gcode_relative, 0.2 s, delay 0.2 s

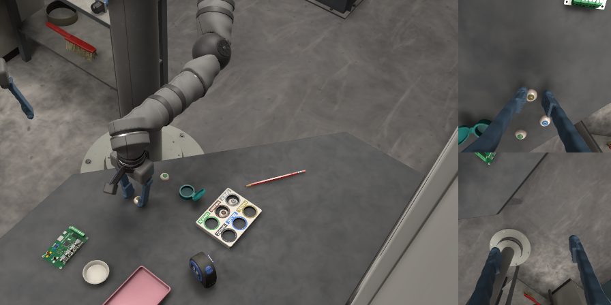R 510 -307 995, 0 0 -100, 19 -98 0, 124. L 633 -1 819, 0 0 -100, -65 -76 0, 28. Camera 1432 63 2048, -60 12 -79, 10 99 7

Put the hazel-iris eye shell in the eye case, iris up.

T2 G91 G1 X-13.5 Y-8.4 Z-0.5 A0.3 B0.2 C-8.0 S27.8
